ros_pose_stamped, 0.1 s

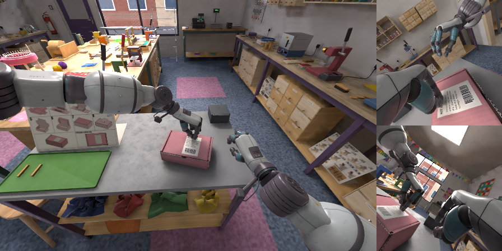R 580 -187 144, 68 12 -72, 71 11 69, 13, tips 22 41 153, 30 74 155, 6 74 155. L 683 -27 94, 0 -14 -99, 6 99 -14, 0, tips 18 -53 152, 25 -64 155, 9 -56 78. Base. Head 0 42. Camera 197 0 603, 74 0 -67, 0 -100 0
right_pose: {position: {x: 0.5800, y: -0.1873, z: 0.1438}, orientation: {x: 0.603, y: 0.705, z: 0.286, w: 0.239}}
right_gripper: {position: 0.0125}
right_thumb: {thumb_x: 0.0215, thumb_y: 0.0412, thumb_z: 0.1531}
right_index: {index_x: 0.0298, index_y: 0.0740, index_z: 0.1548}
right_middle: {middle_x: 0.0055, middle_y: 0.0743, middle_z: 0.1548}
left_pose: {position: {x: 0.6833, y: -0.0271, z: 0.0937}, orientation: {x: 0.028, y: 0.997, z: -0.071, w: 0.001}}
left_gripper: {position: 0.0000}
left_thumb: {thumb_x: 0.0182, thumb_y: -0.0527, thumb_z: 0.1516}
left_index: {index_x: 0.0252, index_y: -0.0639, index_z: 0.1549}
left_middle: {middle_x: 0.0088, middle_y: -0.0556, middle_z: 0.0783}
base: {forward: 0.0000, left: 0.0000, turn_left: 0.000}
head: {pan: 0.000, tilt: 0.733}

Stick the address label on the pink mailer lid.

right_pose: {position: {x: 0.5802, y: -0.1873, z: 0.1432}, orientation: {x: 0.603, y: 0.705, z: 0.286, w: 0.240}}
right_thumb: {thumb_x: 0.0217, thumb_y: 0.0412, thumb_z: 0.1531}
right_index: {index_x: 0.0298, index_y: 0.0735, index_z: 0.1543}
right_middle: {middle_x: 0.0056, middle_y: 0.0736, middle_z: 0.1548}
left_pose: {position: {x: 0.6682, y: -0.0241, z: 0.0897}, orientation: {x: 0.028, y: 0.997, z: -0.072, w: -0.002}}
left_thumb: {thumb_x: 0.0255, thumb_y: -0.0819, thumb_z: 0.1385}
left_index: {index_x: 0.0318, index_y: -0.0313, index_z: 0.1385}
left_middle: {middle_x: 0.0088, middle_y: -0.0556, middle_z: 0.0782}
base: {forward: 0.0000, left: 0.0001, turn_left: 0.000}
